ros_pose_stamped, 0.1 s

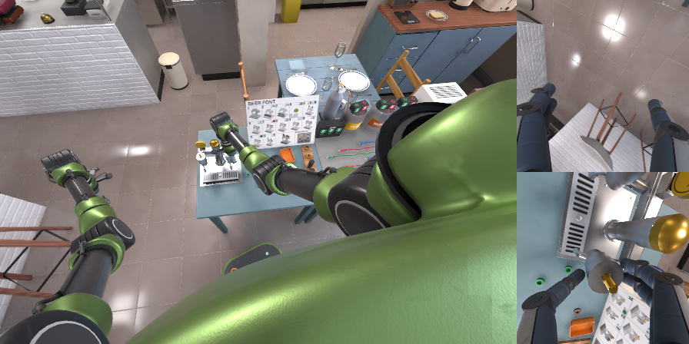R 637 -133 966, 28 1 -96, 96 4 28, 50, tips 0 -34 146, 12 33 147, -12 33 147. L 688 443 1044, 45 16 -88, -89 4 -45, 126, tips 0 75 145, 12 -74 147, -12 -74 147. Base. Head -27 63. Camera 93 -27 1816, 40 -20 -89, -45 -89 0
right_pose: {position: {x: 0.6367, y: -0.1326, z: 0.9657}, orientation: {x: 0.686, y: 0.714, z: 0.101, w: 0.098}}
right_gripper: {position: 0.0500}
right_thumb: {thumb_x: 0.0000, thumb_y: -0.0344, thumb_z: 0.1457}
right_index: {index_x: 0.0115, index_y: 0.0326, index_z: 0.1468}
right_middle: {middle_x: -0.0115, middle_y: 0.0328, middle_z: 0.1468}
left_pose: {position: {x: 0.6884, y: 0.4425, z: 1.0443}, orientation: {x: -0.685, y: 0.685, z: -0.104, w: 0.223}}
left_gripper: {position: 0.1261}
left_thumb: {thumb_x: 0.0000, thumb_y: 0.0752, thumb_z: 0.1454}
left_index: {index_x: 0.0115, index_y: -0.0741, index_z: 0.1465}
left_middle: {middle_x: -0.0115, middle_y: -0.0741, middle_z: 0.1465}
base: {forward: 0.0000, left: 0.0000, turn_left: 0.000}
head: {pan: -0.464, tilt: 1.100}

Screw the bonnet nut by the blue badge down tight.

right_pose: {position: {x: 0.6375, y: -0.1325, z: 0.9657}, orientation: {x: 0.452, y: 0.881, z: 0.125, w: 0.065}}
right_gripper: {position: 0.0501}
right_thumb: {thumb_x: 0.0000, thumb_y: -0.0345, thumb_z: 0.1456}
right_index: {index_x: 0.0115, index_y: 0.0329, index_z: 0.1468}
right_middle: {middle_x: -0.0115, middle_y: 0.0327, middle_z: 0.1469}
base: {forward: -0.0001, left: 0.0002, turn_left: 0.000}
head: {pan: -0.467, tilt: 1.100}
